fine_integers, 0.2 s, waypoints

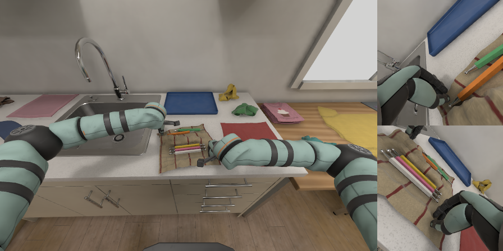R 438 -92 922, 0 0 -100, 100 4 0, 5, tips 13 31 104, 18 49 105, 4 50 105. L 580 130 922, 0 0 -100, -97 -26 0, 3, tips 13 -32 104, 17 -47 105, 3 -47 105. Base. Head 0 35. Camera 153 0 1363, 73 0 -68, 0 -100 0
43844,-9242,92207,21772,22637,63,526,1296,3147,10405,1781,4913,10482,385,4954,10490,57992,13043,92227,24926,-19059,-10,275,1276,-3167,10430,1738,-4694,10536,311,-4710,10534,0,0,0,0,6109

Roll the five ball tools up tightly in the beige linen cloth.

43870,-9265,92053,21780,22642,52,647,1318,2974,10457,1778,4907,10481,380,4944,10413,58700,12741,92067,24926,-19061,-24,408,1301,-3147,10444,1746,-4741,10479,311,-4737,10555,10,-6,2,6,6105
